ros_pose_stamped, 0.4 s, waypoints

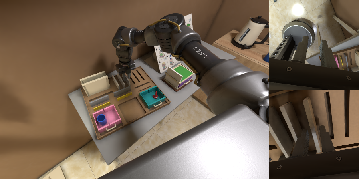R 638 -214 53, 0 0 -100, 6 -100 0, 24. L 400 385 347, 0 0 -100, 87 -50 0, 26. Base. Camera 118 -31 641, 55 -26 -79, -42 -91 0
right_pose: {position: {x: 0.6378, y: -0.2136, z: 0.0527}, orientation: {x: -0.999, y: -0.032, z: 0.001, w: 0.001}}
right_gripper: {position: 0.0238}
left_pose: {position: {x: 0.3996, y: 0.3849, z: 0.3475}, orientation: {x: 0.866, y: 0.500, z: 0.000, w: 0.001}}
left_gripper: {position: 0.0258}
base: {forward: 0.0000, left: 0.0000, turn_left: 0.000}

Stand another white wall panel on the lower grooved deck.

right_pose: {position: {x: 0.6381, y: -0.2135, z: 0.0461}, orientation: {x: -0.999, y: -0.032, z: -0.001, w: 0.001}}
right_gripper: {position: 0.0000}
left_pose: {position: {x: 0.3993, y: 0.3849, z: 0.3476}, orientation: {x: 0.866, y: 0.500, z: 0.000, w: 0.001}}
